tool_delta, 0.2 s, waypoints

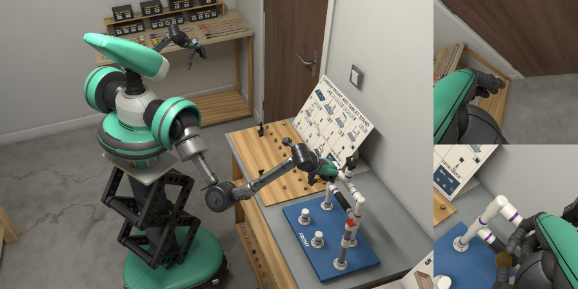R 286 1032 941, 1 100 3, 88 -2 48, 9, tips 18 29 106, 18 63 108, 7 44 65, -10 42 57, -22 41 52. L -167 991 1739, 0 100 0, -63 0 -77, 96, tips 15 12 123, 21 -106 124, 4 -106 125, -13 -107 122, -28 -104 102. Base. Camera 1298, -5 66 75, 100 7 0

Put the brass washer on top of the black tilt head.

R502502443498506511496t499502498i501495497m500500501r500499500l501499500 L500500500 B500500500
